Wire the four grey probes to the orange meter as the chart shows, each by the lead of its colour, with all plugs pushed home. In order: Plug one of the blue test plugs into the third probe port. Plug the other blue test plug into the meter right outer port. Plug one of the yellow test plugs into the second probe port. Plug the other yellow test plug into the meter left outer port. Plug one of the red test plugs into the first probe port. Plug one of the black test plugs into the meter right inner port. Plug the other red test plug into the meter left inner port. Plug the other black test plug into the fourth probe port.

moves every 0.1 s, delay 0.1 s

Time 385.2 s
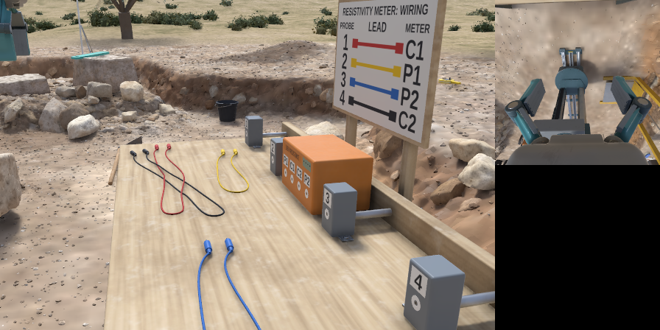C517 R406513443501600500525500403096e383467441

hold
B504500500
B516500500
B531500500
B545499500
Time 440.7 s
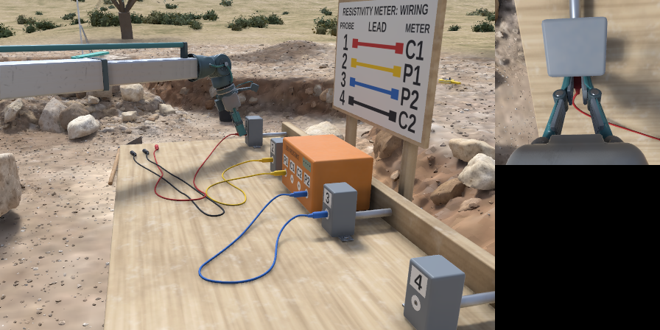C517 R494587629533594508524500403012e458533607

hold
hold
hold
R500499499500500500516
hold
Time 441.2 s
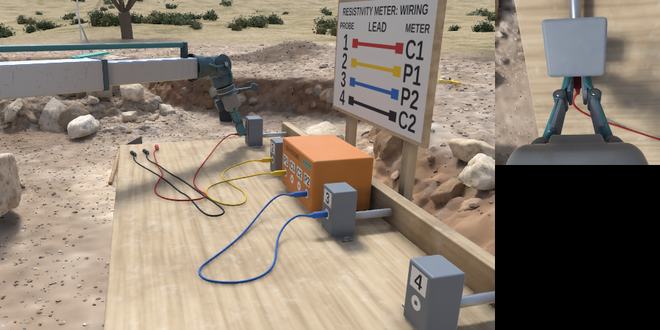C517 R494587629533594508524500403012e458533607

hold
R499500500
hold
hold
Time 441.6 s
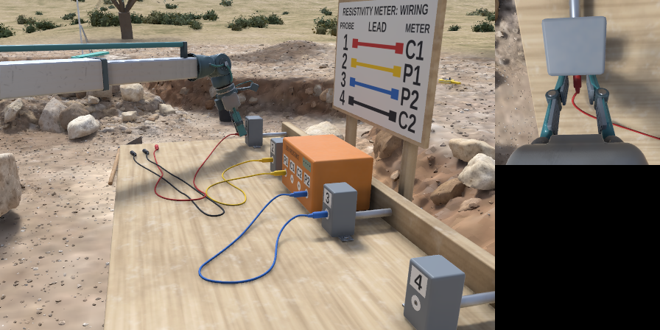C517 R494587629533594508524500403028e458533606

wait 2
R494492498
R487485496500499500500
R479480493500494500500
R475482492500487500500
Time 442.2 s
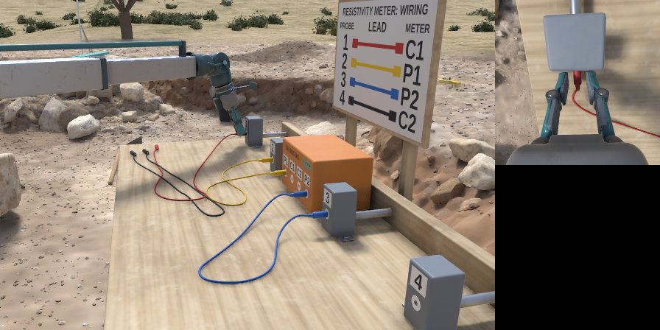C517 R492584628533594509525500403028e454529605

R473487490500481500500
R472490490500478500500
R471493489500477500500
R471494489500477500500
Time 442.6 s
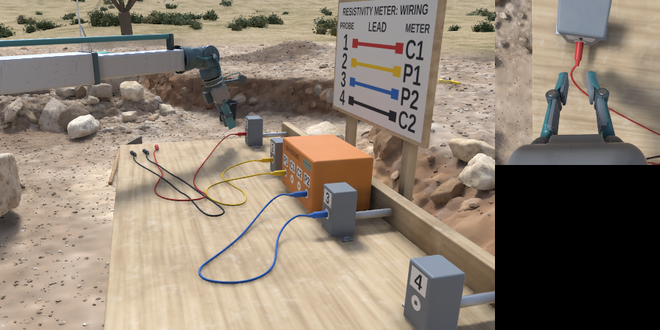C517 R482579625530594516545500411028e447526597

R471496488500478500500
R470497487500478500500
R470499487500477500500
R470499487500477500500
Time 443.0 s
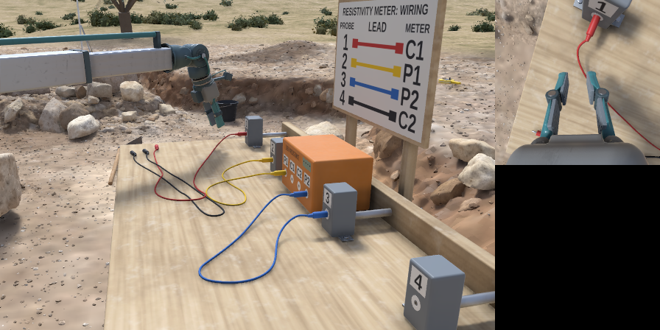C517 R472578620525594523568500427028e439525588

R471500487500477500500
R471500487500478501500
R471500487500477501500
R471500487500477501500
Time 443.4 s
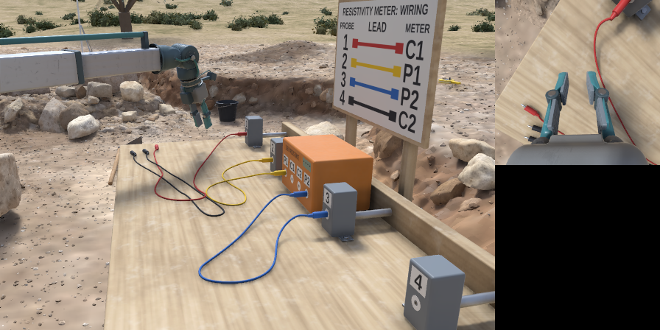C517 R461577616518594529586500448028e433525580

R471500487500477500500
R470500487500478500500
R470501487500478500500
R470501487500477500500
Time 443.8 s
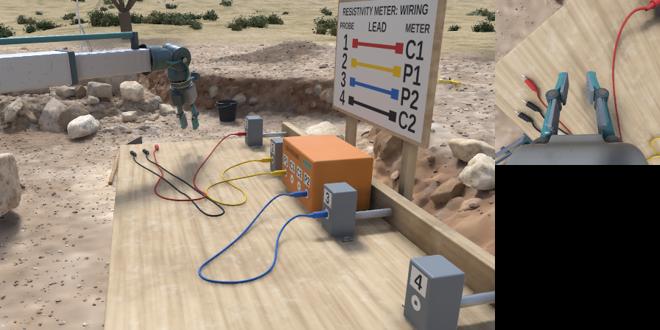C517 R451577611509594533596500474028e428525574

R471502487500477500500
R471503487500477500500
R470503487500478501500
R470504487500477501500
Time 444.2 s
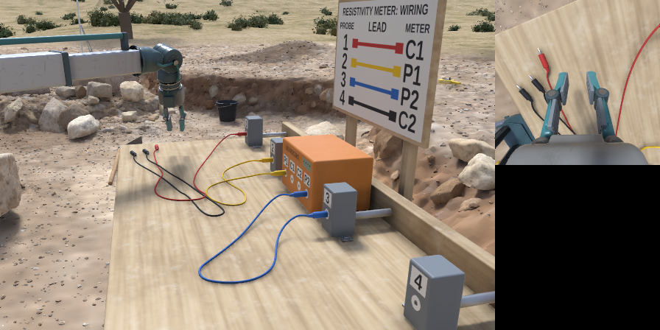C517 R441578606500594534600500501028e423526568

R471505487500477500500
R471507488500477500500
R472509488500478500500
R473510488500478500500
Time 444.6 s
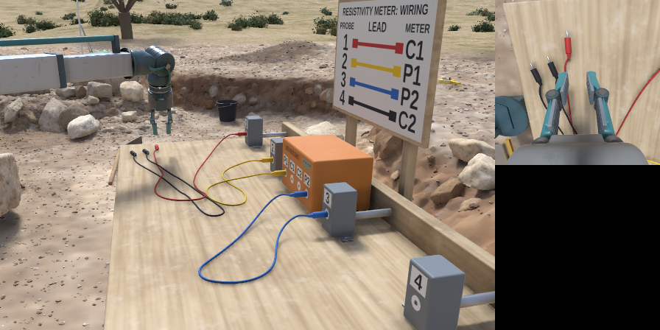C517 R430580602490594533596500529028e418528565

R477510490500483500500
R482509492500488500500
R489506495
hold
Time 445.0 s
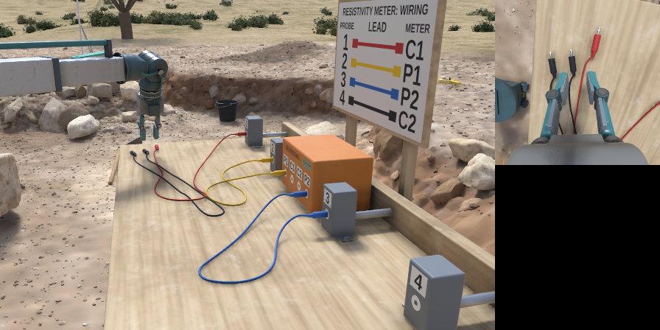C517 R423583598484594531588500547028e414530563

hold
hold
R498509503
R497518506500499500500
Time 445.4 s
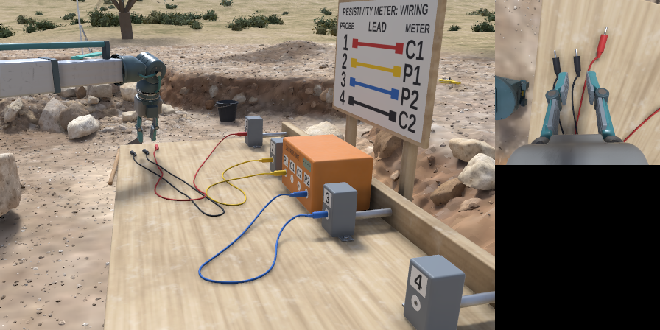C517 R422584598484594530588500548028e414531563

R495525509
R496524509
R496520507
R497515505
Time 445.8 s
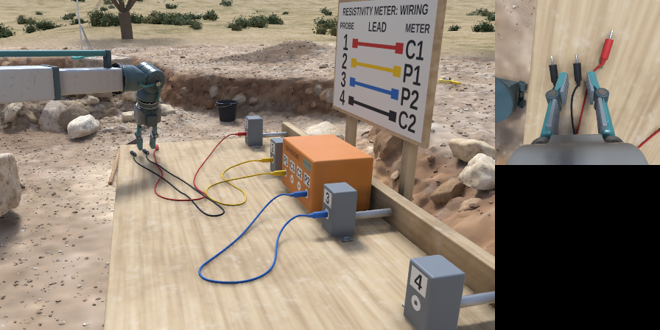C517 R420593601484594530587500549028e413538565

R498509503
R499505502
hold
R500502501499500501472
